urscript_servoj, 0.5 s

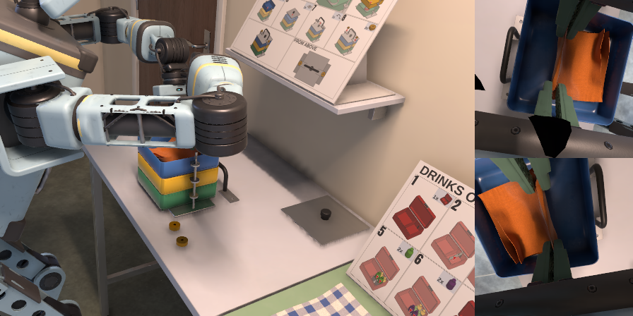R joints 125 45 -94 117 100 -85 -18, 435 -167 164, -5 9 -99, 100 -1 -5, 3. L joints 119 14 -90 99 -82 69 -6, 436 -80 166, -5 -37 -93, -100 2 5, 7. Torso joints 407. Base. Camera -88 -1098 711, 51 72 -48, 84 -54 9
servoj([2.1734, 0.7918, -1.6352, 2.0338, 1.7496, -1.4840, -0.3194]) # right
rq_move(248) # right
servoj([2.0849, 0.2365, -1.5665, 1.7321, -1.4361, 1.2058, -0.0972]) # left
rq_move(238) # left
set_torso([0.407])
set_base([0.000, 0.000, 0.0000])

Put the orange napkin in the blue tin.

servoj([2.1565, 0.7730, -1.6849, 1.9760, 1.6680, -1.4166, -0.3620]) # right
rq_move(242) # right
servoj([2.0546, 0.2278, -1.5966, 1.6673, -1.4979, 1.1730, -0.1610]) # left
rq_move(242) # left
set_base([0.000, 0.000, -0.0001])
